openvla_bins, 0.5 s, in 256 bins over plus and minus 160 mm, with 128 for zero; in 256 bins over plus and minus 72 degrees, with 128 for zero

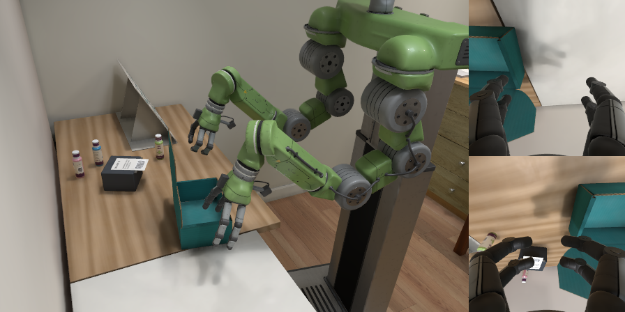R -130 -24 1281, -42 83 37, 23 49 -84, 40, tips 18 -28 131, 18 28 131, -18 28 130, -18 -28 130. L -41 168 953, -42 83 37, 23 49 -84, 126, tips 18 71 147, 18 -70 147, -18 -70 147, -18 70 147. Base. Camera 773, 2 -87 -50

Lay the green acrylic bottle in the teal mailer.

128 128 128 128 128 128 111 128 118 136 128 139 137 128 140 137 128 117 137 128 128 128 128 128 128 255 128 128 128 128 128 128 128 128 128 128 128 128 128 128 128
